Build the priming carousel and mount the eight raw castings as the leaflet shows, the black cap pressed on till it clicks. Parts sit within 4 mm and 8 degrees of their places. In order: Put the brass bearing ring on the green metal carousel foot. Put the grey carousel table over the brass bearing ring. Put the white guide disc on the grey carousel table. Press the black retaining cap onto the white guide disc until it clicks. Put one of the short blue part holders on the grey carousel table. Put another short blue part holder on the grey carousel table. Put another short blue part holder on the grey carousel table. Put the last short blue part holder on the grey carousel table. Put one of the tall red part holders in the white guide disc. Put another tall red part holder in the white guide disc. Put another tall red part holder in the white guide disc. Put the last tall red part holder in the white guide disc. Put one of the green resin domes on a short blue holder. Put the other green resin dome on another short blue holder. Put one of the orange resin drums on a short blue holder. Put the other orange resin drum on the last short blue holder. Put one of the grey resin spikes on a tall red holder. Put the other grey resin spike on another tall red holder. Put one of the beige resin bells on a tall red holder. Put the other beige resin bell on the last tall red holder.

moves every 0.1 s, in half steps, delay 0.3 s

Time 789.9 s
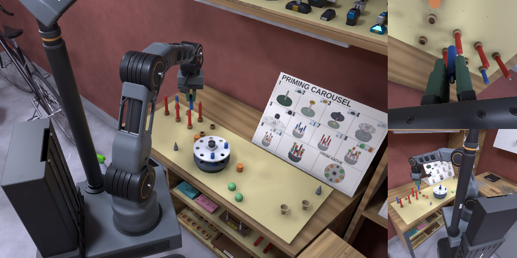C539 R495686519500600501400500505012e465612445

R512504390
R513508395499498498500
R512518407
R510528424
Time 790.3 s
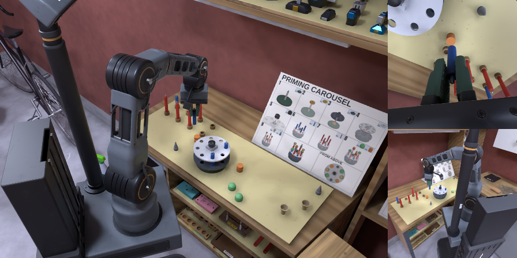C539 R498687496499600501400499504012e460605429

R506534452498500501500
R505534476
R501524492
hold
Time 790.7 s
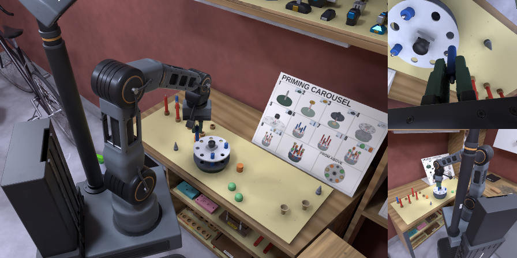C539 R500691478500600501400500503012e455603417

hold
hold
hold
R500502500
